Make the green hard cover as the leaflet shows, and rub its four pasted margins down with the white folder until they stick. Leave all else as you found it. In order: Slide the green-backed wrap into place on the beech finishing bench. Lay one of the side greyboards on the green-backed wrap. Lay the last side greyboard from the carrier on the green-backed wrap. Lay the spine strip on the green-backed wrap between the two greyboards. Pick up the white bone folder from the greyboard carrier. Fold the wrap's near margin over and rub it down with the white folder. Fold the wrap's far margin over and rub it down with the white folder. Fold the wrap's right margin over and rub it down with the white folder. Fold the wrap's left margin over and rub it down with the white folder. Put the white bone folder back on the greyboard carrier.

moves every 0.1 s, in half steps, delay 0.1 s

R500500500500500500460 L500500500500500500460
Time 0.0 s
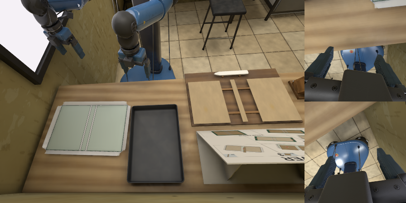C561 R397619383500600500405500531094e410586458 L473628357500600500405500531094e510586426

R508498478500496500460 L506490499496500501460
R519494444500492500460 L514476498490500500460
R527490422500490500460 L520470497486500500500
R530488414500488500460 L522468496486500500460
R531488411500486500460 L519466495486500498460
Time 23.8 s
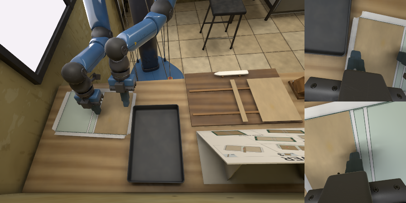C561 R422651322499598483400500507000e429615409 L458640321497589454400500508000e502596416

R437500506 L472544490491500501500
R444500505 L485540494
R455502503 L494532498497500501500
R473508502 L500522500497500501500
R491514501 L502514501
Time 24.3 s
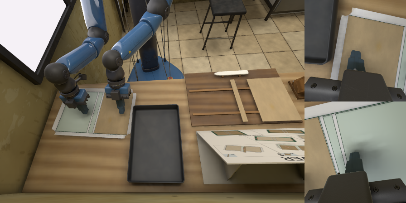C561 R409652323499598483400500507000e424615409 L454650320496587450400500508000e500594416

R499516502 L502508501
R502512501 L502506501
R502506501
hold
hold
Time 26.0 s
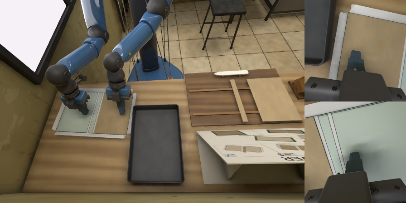C561 R409654323498598482400500507000e424616409 L454652320496587450400500508000e499594416

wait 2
L498498499
L498494499
R504506500 L498486499
R507506499 L500480500
R509506499 L500476500
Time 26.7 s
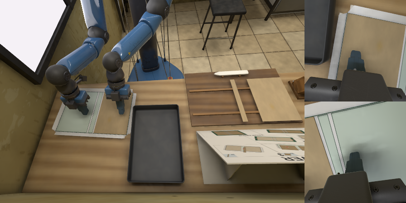C561 R409654323498598483400500508000e424616409 L453650320496587450400500508000e499594416

R511506500 L501476498
L501486498
hold
hold
hold
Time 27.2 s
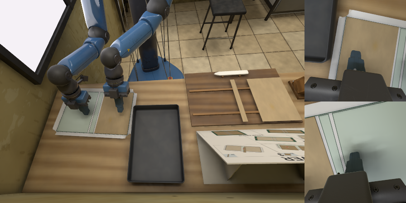C561 R410654323498598483400499507000e425616409 L453646320496587450400500508000e499594416

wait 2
L501500498
hold
L501500498
L501500498
hold
R502504501 L500496500
R500488500 L500482500
R491472501 L500464500
R468460500 L500458500
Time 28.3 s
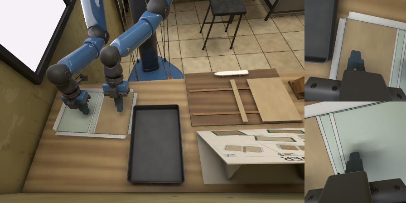C561 R410652323498598483400500507000e425616409 L453643320496587450400500508000e499594416

R445460501 L500460500
R437468500 L500468500
R442476500 L500480500
R465488501 L500490500
R489496500
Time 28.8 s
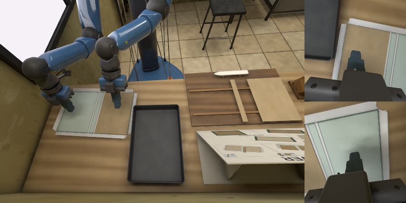C561 R396644323499598483400500508000e419613405 L453635320496587450400500508000e499593415

hold
L500500500
hold
hold
hold
L499500502
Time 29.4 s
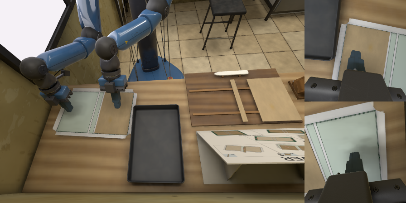C561 R395643323499598483400500507000e418613405 L453635320496587450400500508000e499593415

hold
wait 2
B502502500
B507507501
B514514501
L505500498 B520521501
